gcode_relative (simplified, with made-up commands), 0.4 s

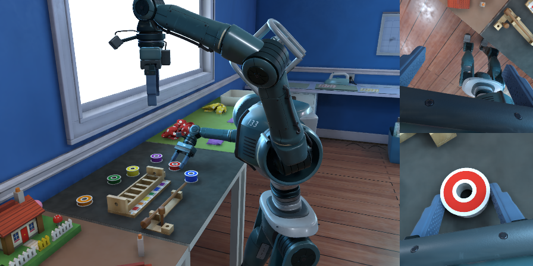R 381 -512 18, 53 51 -68, 70 -72 0, 64. L 420 233 531, 0 0 -100, 0 -100 0, 110. Base. Camera 356 1055 694, -6 -95 -31, -100 7 -1

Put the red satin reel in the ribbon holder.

T1 G91 G1 X0.2 Y0.3 Z7.0 A0.0 B0.0 C0.0 S57.2
